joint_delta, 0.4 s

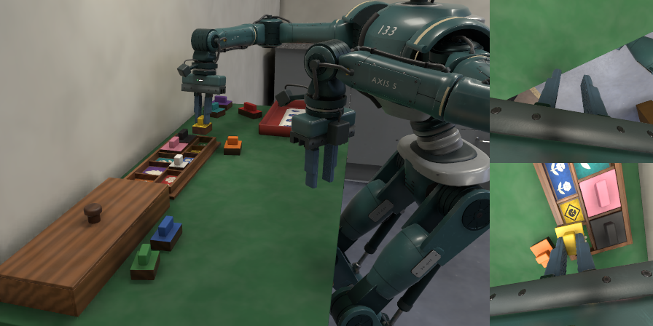R joints 86 39 -85 89 -91 82 -13, 527 -155 100, 8 16 -98, 89 -45 0, 15. L joints 82 82 -73 129 95 -97 -13, 329 329 139, 0 -1 -100, -87 -50 1, 31. Torso joints 315. Base. Camera 547 1057 490, -10 -91 -40, -99 11 0

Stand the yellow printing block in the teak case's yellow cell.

R475434491421489477428485 L500500500500501500500500 B500500500
